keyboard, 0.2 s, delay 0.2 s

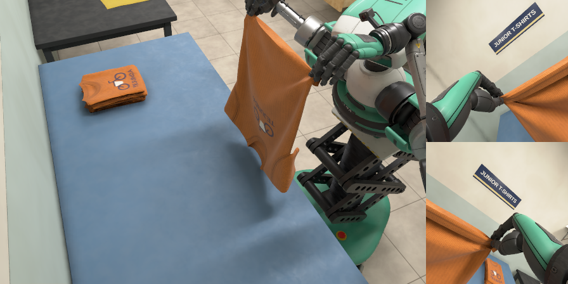R 109 489 948, -63 73 -26, -68 -68 -27, 0, tips 16 38 125, 21 51 126, 8 52 126, -12 47 122, -28 49 110. L 230 488 658, -64 73 -26, 67 69 28, 0, tips 16 -39 125, 22 -53 126, 7 -50 125, -12 -47 122, -28 -49 109. Base. Camera 1753, 0 73 68, 100 0 0

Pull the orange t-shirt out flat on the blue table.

-
